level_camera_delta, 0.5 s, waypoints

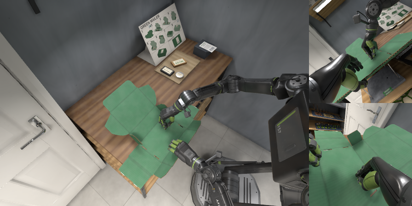R 67 891 463, -2 96 -29, -100 -3 -2, 0, tips 14 43 120, 23 51 126, 3 50 123, -12 47 119, -27 53 109. L 117 859 324, -35 85 39, 56 53 -64, 37, tips 16 -19 124, 21 -71 126, 4 -71 126, -13 -72 122, -28 -74 109. Base. Camera 1770, 0 82 58, 100 0 0

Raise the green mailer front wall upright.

R506517499499500497501t500502499i499497499m499502502r499504502l500500500 L464495523472508477485t498489499i500500500m500500500r500500500l500499500
